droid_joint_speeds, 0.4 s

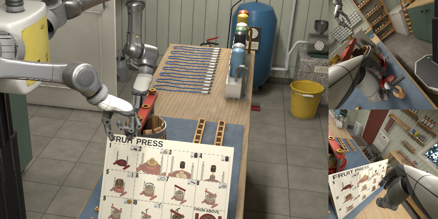R joints 92 104 -98 130 84 -39 25, 547 -397 369, 0 1 -100, 91 42 1, 33, tips 14 26 135, 26 75 135, 7 75 135, -11 44 71. L joints 90 71 -120 130 100 -16 -35, 461 197 159, -1 0 -100, 0 100 0, 42, tips 14 -22 134, 26 -80 135, 7 -80 135, -11 -44 71. Torso joints 903. Base. Camera 897 -1660 1110, -15 88 -45, 98 18 2

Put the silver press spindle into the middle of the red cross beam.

[0.00, 0.01, 0.01, -0.01, 0.04, 0.00, -0.06, 0.68, 0.000, 0.000, 0.000, 0.000, 0.000, 0.000, 0.000, 0.000, 0.000, 0.000, 0.000, 0.000, -0.01, 0.00, 0.01, -0.01, 0.03, -0.01, -0.02, 0.59, 0.000, 0.000, 0.000, 0.000, 0.000, 0.000, 0.000, 0.000, 0.000, 0.000, 0.000, 0.000, 0.000, 0.000, 0.000, 0.000]
